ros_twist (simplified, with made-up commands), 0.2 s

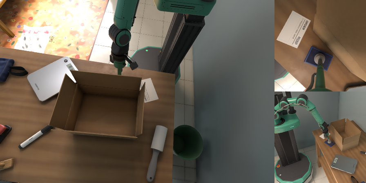R 277 477 18, 2 27 -96, 63 75 22, 40. Camera 214 793 673, -5 -40 -92, -100 -6 8

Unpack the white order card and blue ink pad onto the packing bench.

twist: {linear: {x: 0.064, y: 0.050, z: 0.062}, angular: {x: 0.15, y: -0.26, z: -0.04}}
gripper: {position: 0.040}
